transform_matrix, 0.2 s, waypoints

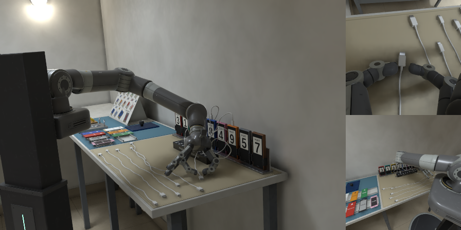R 280 -495 17, -61 -29 -74, -56 82 14, 19, tips 0 -22 158, 30 124 157, 0 20 160, -30 124 157. Base. Camera -991 -1081 537, 86 47 -19, 46 -88 -7
matrix: -0.560 -0.558 -0.612 0.280 -0.499 0.817 -0.289 -0.495 0.661 0.143 -0.736 0.017; gripper: 0.019; thumb: 0.000 -0.022 0.158; index: 0.030 0.124 0.157; middle: 0.000 0.020 0.160; ring: -0.030 0.124 0.157
base: 0.000 0.000 0.000

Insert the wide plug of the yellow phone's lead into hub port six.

matrix: -0.560 -0.564 -0.607 0.279 -0.498 0.815 -0.297 -0.495 0.662 0.136 -0.737 0.010; index: 0.030 0.124 0.158
